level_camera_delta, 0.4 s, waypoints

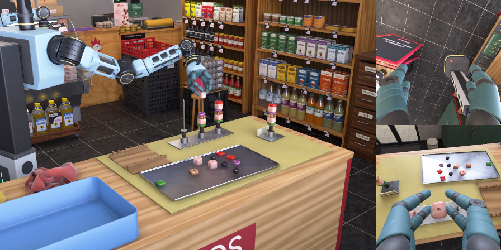R 67 511 1849, 32 73 -60, -88 -1 -48, 25, tips 19 -21 131, 19 21 131, -19 22 131, -19 -21 131. L -755 448 2341, 0 100 0, 84 0 -55, 112, tips 19 66 131, 19 -66 131, -19 -66 131, -19 66 131. Base. Camera 751, 0 34 94, 100 0 0

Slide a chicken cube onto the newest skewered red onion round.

R500561500501500499501t500500500i500500500m500494499r500507499 L500500500
